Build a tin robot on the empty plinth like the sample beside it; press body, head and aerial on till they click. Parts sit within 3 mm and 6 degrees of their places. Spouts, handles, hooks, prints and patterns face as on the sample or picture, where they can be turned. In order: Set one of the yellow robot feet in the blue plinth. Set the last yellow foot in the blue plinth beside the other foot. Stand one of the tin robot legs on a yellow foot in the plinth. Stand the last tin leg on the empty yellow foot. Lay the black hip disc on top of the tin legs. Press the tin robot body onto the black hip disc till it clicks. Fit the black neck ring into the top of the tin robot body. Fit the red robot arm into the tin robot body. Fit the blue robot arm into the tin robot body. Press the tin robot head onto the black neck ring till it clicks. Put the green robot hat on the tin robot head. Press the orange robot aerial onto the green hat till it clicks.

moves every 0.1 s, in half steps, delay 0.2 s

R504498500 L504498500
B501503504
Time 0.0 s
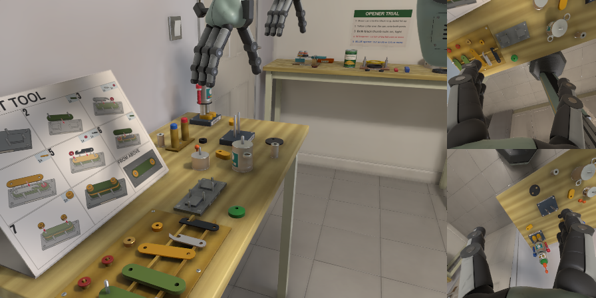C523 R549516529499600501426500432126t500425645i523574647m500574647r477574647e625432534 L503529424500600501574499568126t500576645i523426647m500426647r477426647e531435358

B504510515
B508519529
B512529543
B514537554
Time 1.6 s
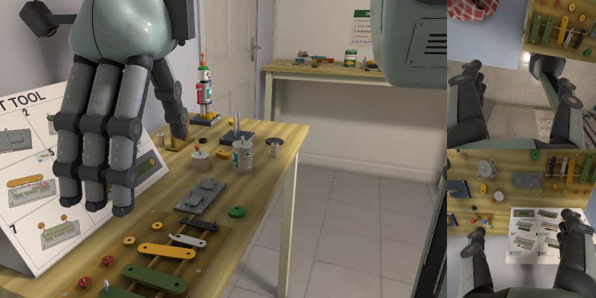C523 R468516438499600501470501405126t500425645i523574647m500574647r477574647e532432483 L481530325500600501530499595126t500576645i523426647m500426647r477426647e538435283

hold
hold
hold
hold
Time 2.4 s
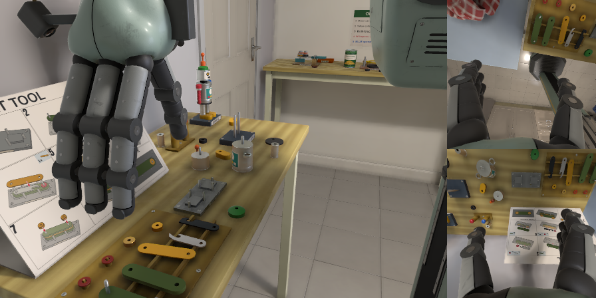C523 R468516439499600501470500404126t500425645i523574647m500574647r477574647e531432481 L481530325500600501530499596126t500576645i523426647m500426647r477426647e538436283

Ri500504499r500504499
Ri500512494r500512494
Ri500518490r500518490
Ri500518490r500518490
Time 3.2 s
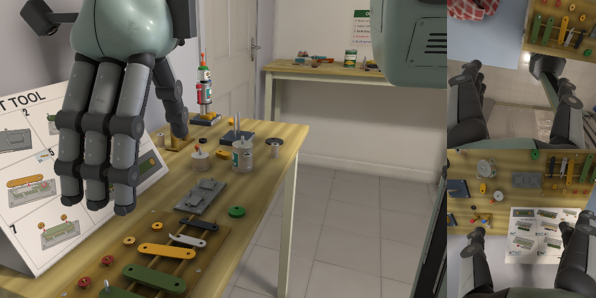C523 R468516439499600500470500404126t500424645i523596635m500574647r477596635e531432482 L481529326500600501530499595126t500576645i523426647m500426647r477426647e538435283

Rt500501500m500499500
R509508511500498500500t500505500m500496500
R518518523500494500500t500508500m500492500
R531532542500478500500t500510500m500490500
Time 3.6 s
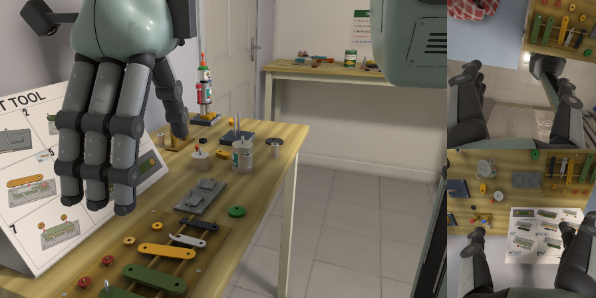C523 R468516439499600500471500404126t500425645i523602630m500573647r477602630e531432482 L481529325500600501530499595126t500576645i523426647m500426647r477426647e538435283

R540546557500458500500t500511500m500490500
R544552563498442500500t500509500m500490500
R544550561498430500500t500508500m500489500
R542550559498424500500t500506499m500489499e525502548
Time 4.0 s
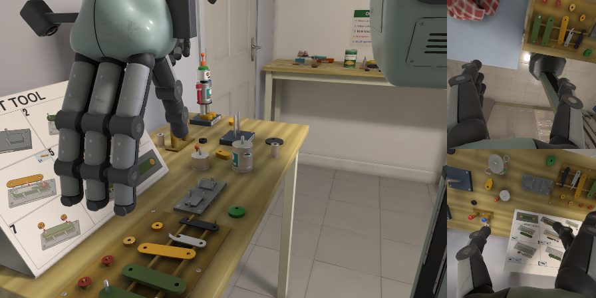C523 R475525449499600501493500400107t500436645i523603629m500561647r477603629e533433491 L481529326500600501530499595126t500576645i523426647m500426647r477426647e538435283

R542550557500424500500t500506499m500489499e523500540
R540552553500426500500t500506500m500489500e519506537
R538556553500426500500t500507500m500489500e513526547
R536560553498424500500t500508500m500489500e508546557
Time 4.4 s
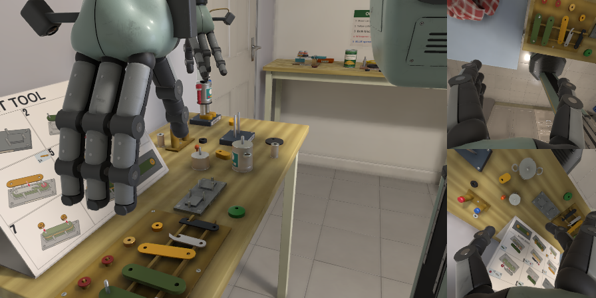C523 R483536462500600500547500412087t500444645i523603629m500548646r477603629e539434503 L481529326500600501530499595126t500576645i523426647m500426647r477426647e538435283

R535564551498424500500t500509500m500490500e506552555
R533568546500424500500t500509500m500495500e503558550
R529570540500424502500t500509500m500496500e503564548
R528572534500424500500t500509500e499566540
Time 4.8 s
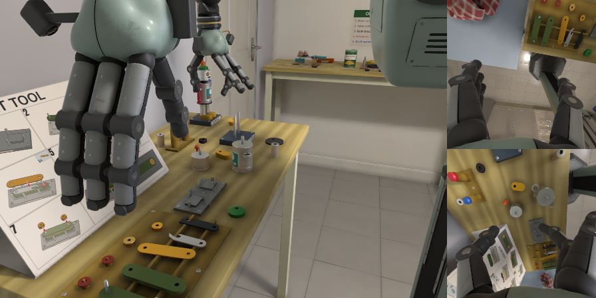C523 R491550473500600499588499452067t500452645i523603629m500536646r477603629e542442515 L481529326500600501530499595126t500576645i523426647m500426647r477426647e538436283

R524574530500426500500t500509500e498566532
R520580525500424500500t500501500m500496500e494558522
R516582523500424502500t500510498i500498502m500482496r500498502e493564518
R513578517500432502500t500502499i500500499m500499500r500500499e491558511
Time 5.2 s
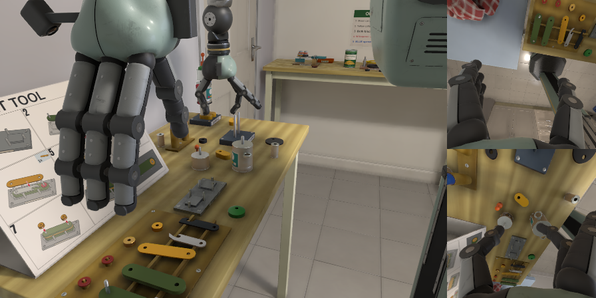C523 R496567480501600499600499507055t500461645i523603629m500534646r477603629e542456524 L481529326500600501530499595126t500576645i523426647m500426647r477426647e538436283

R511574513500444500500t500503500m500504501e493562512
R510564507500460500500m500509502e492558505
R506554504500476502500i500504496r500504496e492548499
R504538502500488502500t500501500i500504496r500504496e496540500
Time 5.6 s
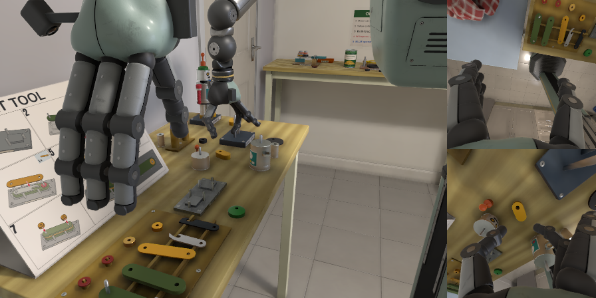C523 R498584483501600500585499552048t500464645i523599632m500530646r477599632e541470527 L481529326500600501530499595126t500576645i523426647m500426647r477426647e538436283

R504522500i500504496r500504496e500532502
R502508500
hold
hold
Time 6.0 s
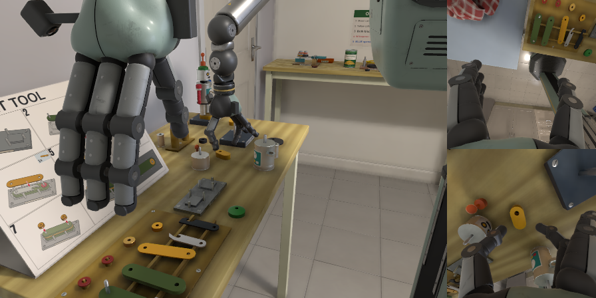C523 R498592483500600500581500559050t500465645i523599632m500533647r477599632e541478528 L481529326500600501530499595126t500576645i523426647m500426647r477426647e539436283

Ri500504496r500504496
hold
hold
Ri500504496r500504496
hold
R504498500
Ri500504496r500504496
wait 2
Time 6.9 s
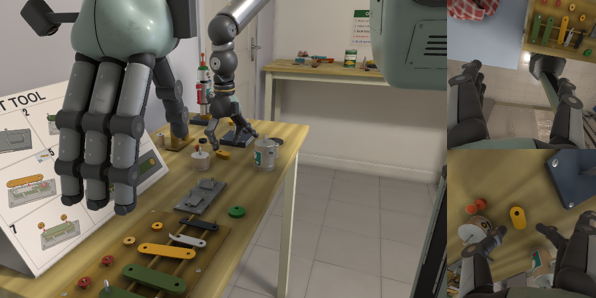C523 R498592483500600500581500559050t500465645i523598633m500533647r477598633e541479528 L481529326500600501530499595126t500576645i523426647m500426647r477426647e539436283

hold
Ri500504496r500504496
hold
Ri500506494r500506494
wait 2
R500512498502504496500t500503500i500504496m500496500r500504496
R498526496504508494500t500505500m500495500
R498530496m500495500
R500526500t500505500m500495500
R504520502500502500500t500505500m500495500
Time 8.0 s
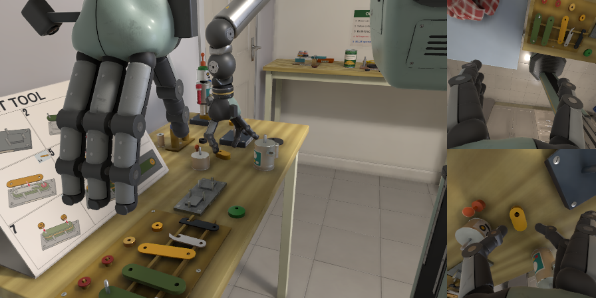C523 R498595483503600501583497556046t500466645i523599633m500530647r477599633e538481526 L481529326500600501530499595126t500576645i523426647m500426647r477426647e539436283

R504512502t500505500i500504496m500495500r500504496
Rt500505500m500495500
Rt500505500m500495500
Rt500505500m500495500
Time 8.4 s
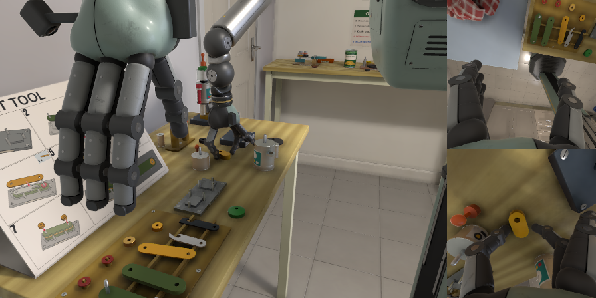C523 R498599483503600502584496555035t500472645i523598633m500525647r477598633e537483525 L481529326500600501530499595126t500576645i523426647m500426647r477426647e539436283

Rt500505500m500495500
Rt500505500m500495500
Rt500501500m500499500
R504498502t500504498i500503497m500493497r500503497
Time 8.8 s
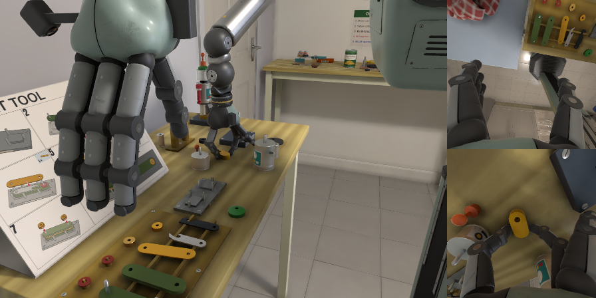C523 R497599483503600502584497555026t500475645i523598633m500520647r477598633e537484525 L481530325500600501530499595126t500576645i523426647m500426647r477426647e539436283

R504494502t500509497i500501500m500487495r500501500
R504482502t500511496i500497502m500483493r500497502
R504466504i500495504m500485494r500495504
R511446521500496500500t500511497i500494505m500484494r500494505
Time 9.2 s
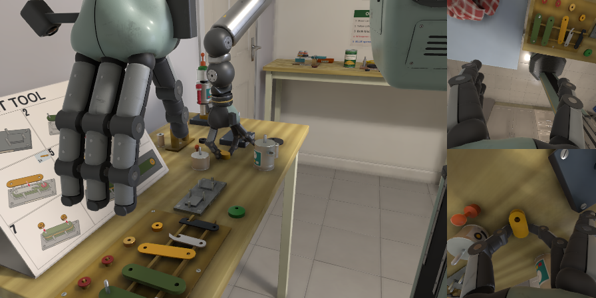C523 R498599483503600502584496555024t500477645i523598634m500518646r477598634e537483525 L481529326500600501530499595126t500576645i523426647m500426647r477426647e539436283

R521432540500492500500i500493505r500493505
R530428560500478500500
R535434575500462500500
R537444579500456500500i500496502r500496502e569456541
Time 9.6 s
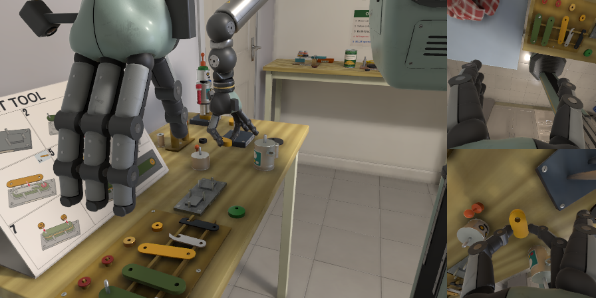C523 R500588487503600502582496557022t500477645i523592638m500517646r477592638e543477529 L481530325500600501530499595126t500576645i523426647m500426647r477426647e539436283

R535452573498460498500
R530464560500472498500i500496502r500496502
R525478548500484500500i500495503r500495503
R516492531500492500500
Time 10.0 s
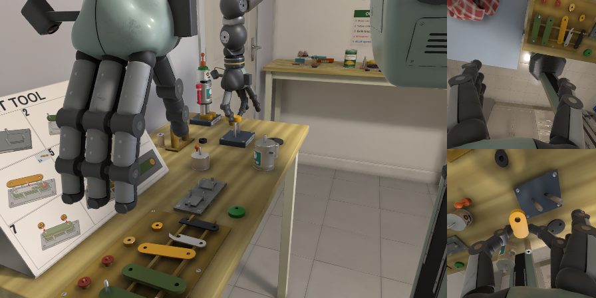C523 R507575503502600502562497579022t500477645i523586641m500517646r477586641e558467539 L481529326500600501530499595126t500576645i523426647m500426647r477426647e538436283

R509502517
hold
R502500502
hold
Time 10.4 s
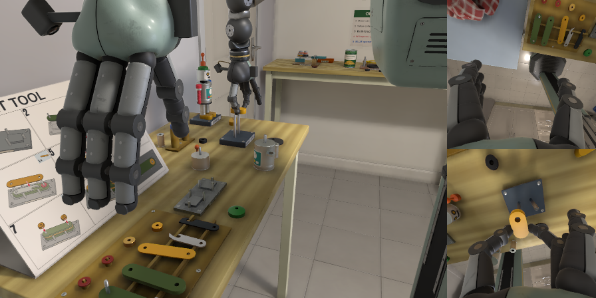C523 R511573511502600503555497583022t500477645i523582644m500517646r477582644e566467542 L481529326500600501530499595126t500576645i523426647m500426647r477426647e538436283

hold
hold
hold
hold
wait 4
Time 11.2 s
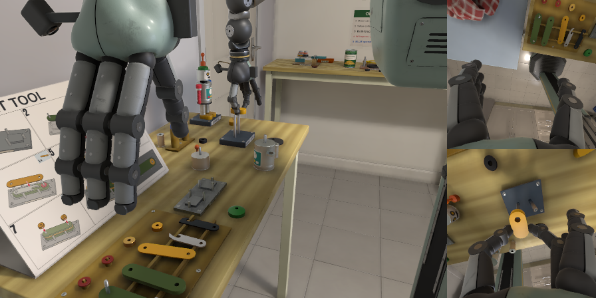C523 R511573511502600503555496583022t500477645i523581644m500517646r477581644e566467542 L481529326500600501530499595126t500576645i523426647m500426647r477426647e538436283

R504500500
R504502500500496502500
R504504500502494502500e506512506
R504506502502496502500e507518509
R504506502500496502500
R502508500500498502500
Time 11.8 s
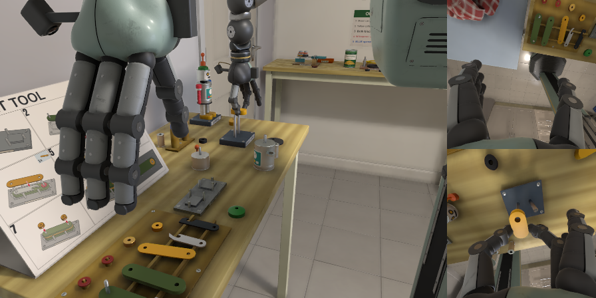C523 R511574511501600504553496585022t500477645i523581644m500517646r477581644e566468542 L481529326500600501530499595126t500576645i523426647m500426647r477426647e538436283

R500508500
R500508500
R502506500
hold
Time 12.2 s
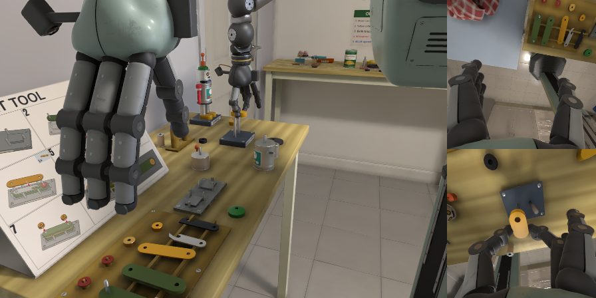C523 R511576511500600504552497585022t500477645i523581644m500517646r477581644e567470543 L481529326500600501530499595126t500576645i523426647m500426647r477426647e538435283

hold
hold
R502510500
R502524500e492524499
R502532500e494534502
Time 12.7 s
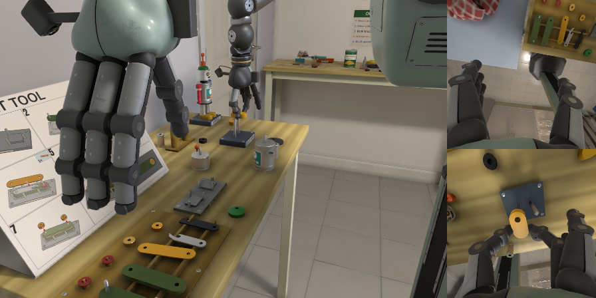C523 R511577511500600504552497585022t500477645i523581644m500517646r477581644e567471543 L481529326500600501530499595126t500576645i523426647m500426647r477426647e538435283

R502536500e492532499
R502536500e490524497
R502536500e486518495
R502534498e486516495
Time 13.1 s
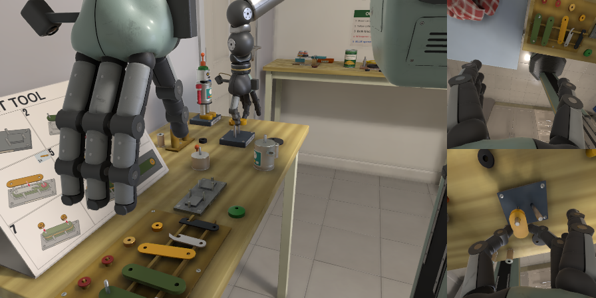C523 R511584511501600504552497585022t500477645i523581644m500517646r477581644e565476543 L481529326500600501530499595126t500576645i523426647m500426647r477426647e538436283

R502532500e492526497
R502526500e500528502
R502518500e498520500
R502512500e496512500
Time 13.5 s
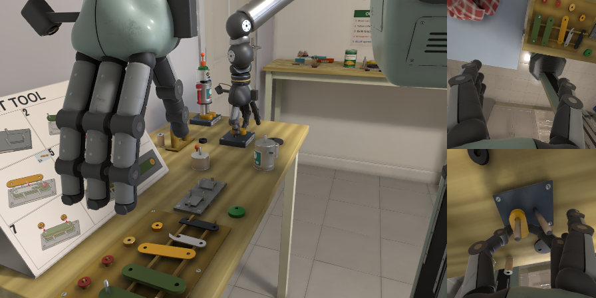C523 R511592511500600504552497585022t500477645i523581644m500517646r477581644e563481543 L481529326500600501530499595126t500576645i523426647m500426647r477426647e538436283

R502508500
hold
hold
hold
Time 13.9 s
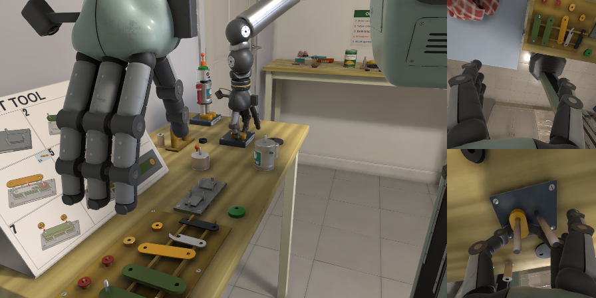C523 R511595511500600504552497585022t500478645i523581644m500518646r477581644e563484543 L481529326500600501530499595126t500576645i523426647m500426647r477426647e538436283

R502500500t500505499m500492498
R502498500t500499500m500499500
Rm500501500
Rt500499500
Rt500499500m500501500
R502496500t500499500
R502486500t500495500i500501499m500505500r500501499
